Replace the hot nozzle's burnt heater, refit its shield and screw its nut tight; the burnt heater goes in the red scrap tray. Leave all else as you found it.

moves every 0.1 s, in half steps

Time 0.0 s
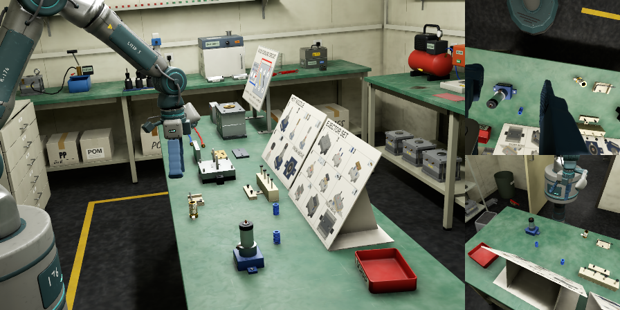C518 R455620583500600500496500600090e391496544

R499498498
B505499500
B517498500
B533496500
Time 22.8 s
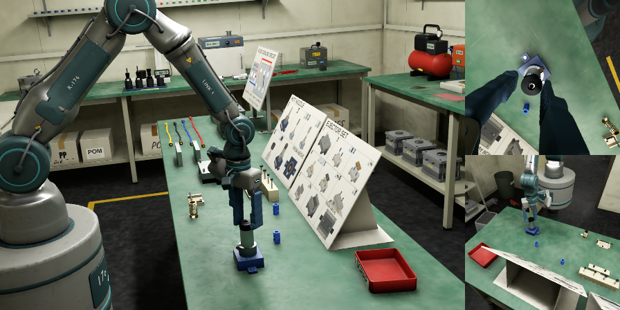C518 R496649552497600503433496574044e442508534

R517496508502626500500
R520498503502626499500
R521498499502626499500
R522496495502626499500
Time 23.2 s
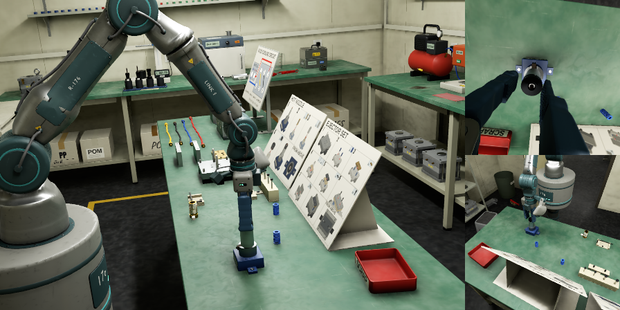C518 R500649553501600505515494599044e443508533

R519496490502626499500
R516498485501628496500
R513498481501628496500
R509496480501626496500
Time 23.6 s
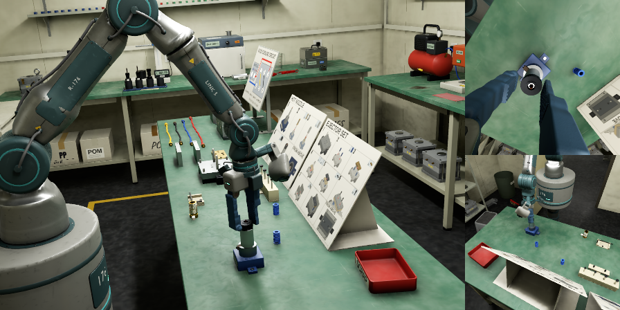C518 R504649551506600504586493550044e443508532

R506496477500626498500
R500498475499626498500
R493498478499616498500
R487498485499598498500
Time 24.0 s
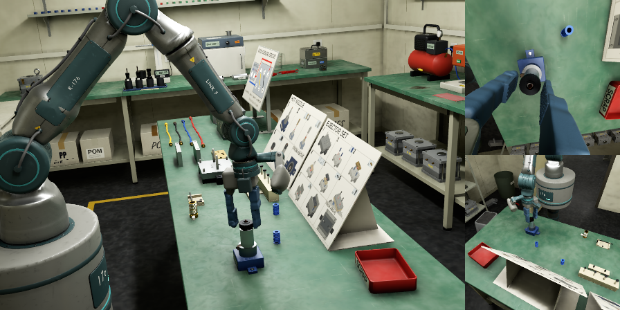C518 R504648547508600498594491467044e443508532

R488498491499566498476
R493498496498532500500
hold
hold
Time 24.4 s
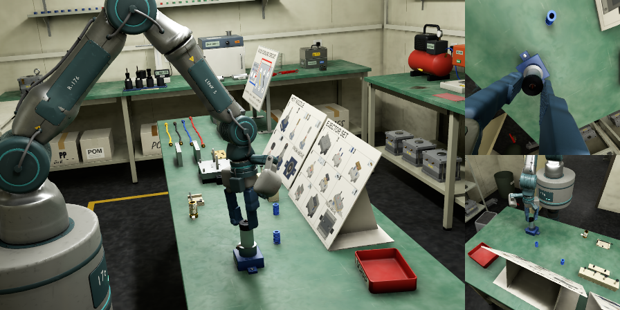C518 R503648546508600494580490440035e443508533

hold
hold
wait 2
R501496502500470500500
R504496507502438500500
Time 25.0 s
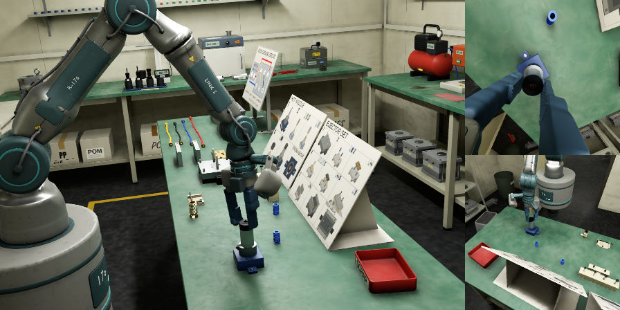C518 R503648546508600494583490446035e443508533

R503496511502406500500
R502496515502390500500
R498496516500380500500
R494496517502380500500
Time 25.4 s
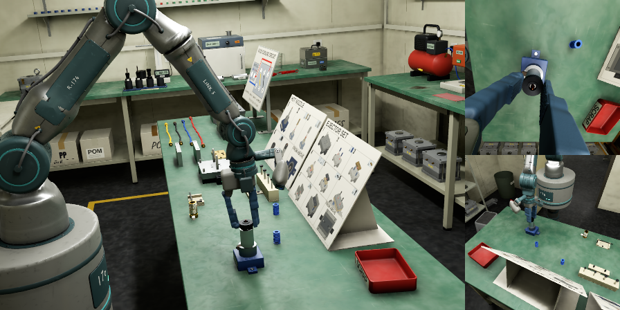C518 R504648549510600501599490514035e442507532

R490496516502380500500
R486496513502378500500
R483496510500376500500
R482494508500376500500
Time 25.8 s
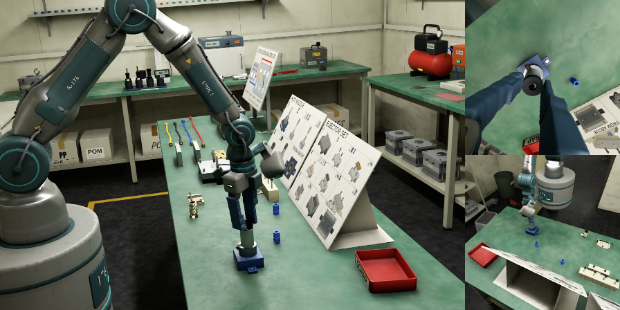C518 R502648552506600508554490583035e443508532

R479494503500374500500
R478494499500374502500
R479494493500372502500
R480494489500372502500
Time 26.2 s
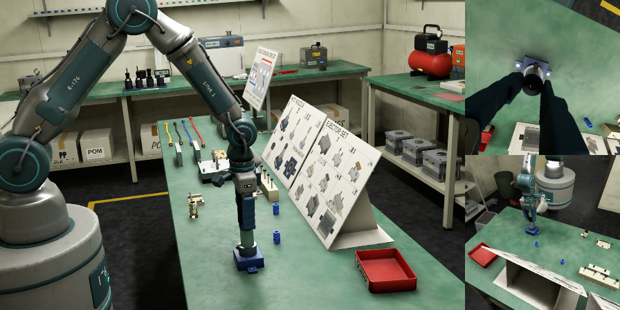C518 R498648553497600509470490595035e443508532

R481494485500374500500
R484494482500374500500
R489494479500374500500
R493494478500372502500
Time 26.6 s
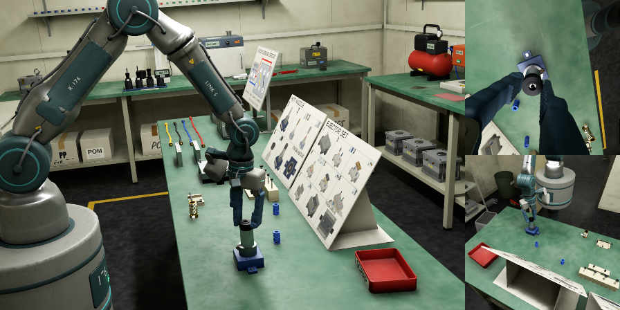C518 R495648550492600504407491537035e444508532

R498494477500372502500
R502494476500374500500
R506494477500374500500
R509496480500374500500
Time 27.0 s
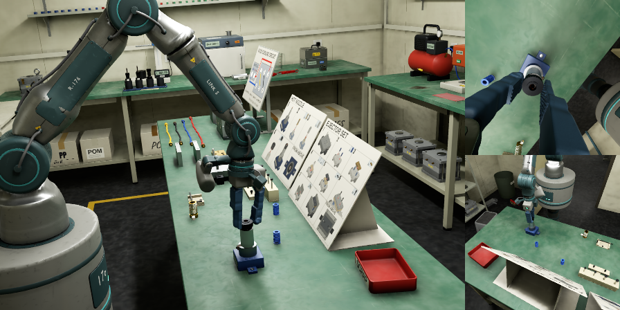C518 R495648546492600496413491451035e444509532

R512496484498388500500
R511496488498408500500
R508494492499442498500
R503492495500474498500
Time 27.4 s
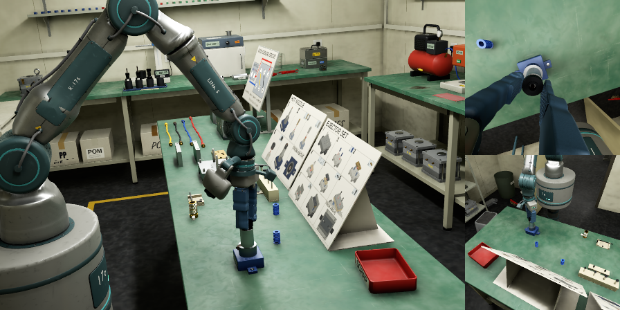C518 R497648544496600491461490408035e443508533

R501490496
hold
hold
hold
R499482498
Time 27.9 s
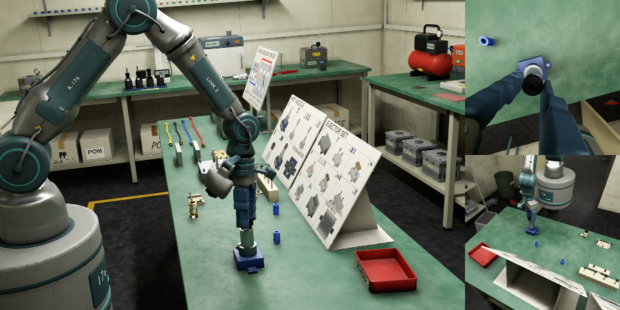C518 R498647544496600491464491407035e443508533

R498468500500504500500
R499450506500514500500
R498446516500530500500
R498458534500560500500
